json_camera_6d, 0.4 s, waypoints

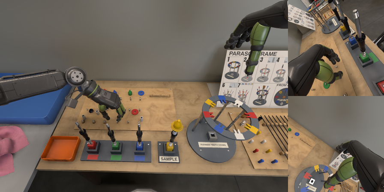R 252 -106 368, 0 66 75, 0 -75 66, 96, tips 15 -12 123, 21 106 124, 4 106 125, -13 107 122, -28 104 102. L -131 91 588, 0 75 66, -100 0 -1, 28, tips 15 -25 124, 24 -68 125, 6 -68 125, -10 -40 66, -22 -39 59. Base. Head 0 49. Camera 620, 0 -66 -75
{"right": {"position": [0.252, -0.106, 0.368], "rotation": [-1.000, 0.000, 0.000, 0.000, -0.752, 0.660], "gripper": 0.096, "thumb": [0.015, -0.012, 0.123], "index": [0.021, 0.106, 0.124], "middle": [0.004, 0.106, 0.125], "ring": [-0.013, 0.107, 0.122], "little": [-0.028, 0.104, 0.102]}, "left": {"position": [-0.131, 0.091, 0.588], "rotation": [0.006, 0.661, -0.751, -1.000, 0.002, -0.007], "gripper": 0.028, "thumb": [0.015, -0.025, 0.124], "index": [0.024, -0.068, 0.125], "middle": [0.006, -0.068, 0.125], "ring": [-0.010, -0.040, 0.066], "little": [-0.022, -0.039, 0.059]}, "base": [0.000, 0.000, 0.000], "head": [-0.001, 0.850]}

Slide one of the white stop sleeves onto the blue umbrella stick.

{"right": {"position": [0.252, -0.105, 0.369], "rotation": [-1.000, 0.000, 0.000, 0.000, -0.751, 0.660], "gripper": 0.096, "thumb": [0.015, -0.012, 0.123], "index": [0.021, 0.106, 0.124], "middle": [0.004, 0.106, 0.125], "ring": [-0.013, 0.107, 0.122], "little": [-0.028, 0.104, 0.102]}, "left": {"position": [-0.010, 0.092, 0.677], "rotation": [-0.192, 0.737, -0.648, -0.981, -0.149, 0.121], "gripper": 0.028, "thumb": [0.015, -0.025, 0.124], "index": [0.024, -0.068, 0.125], "middle": [0.006, -0.068, 0.125], "ring": [-0.010, -0.040, 0.066], "little": [-0.021, -0.040, 0.059]}, "base": [0.000, 0.000, 0.000], "head": [-0.002, 0.849]}
